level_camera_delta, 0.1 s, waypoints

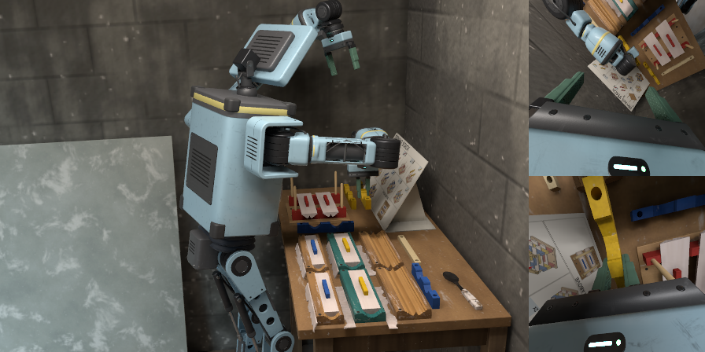R 337 762 1988, 0 99 -14, -100 0 -1, 20. L 270 288 1998, 24 96 -15, -55 26 79, 110. Base. Camera 877, -2 32 95, 100 5 0

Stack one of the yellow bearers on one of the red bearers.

R499474509499505501480 L501501501501501501500 B499500500
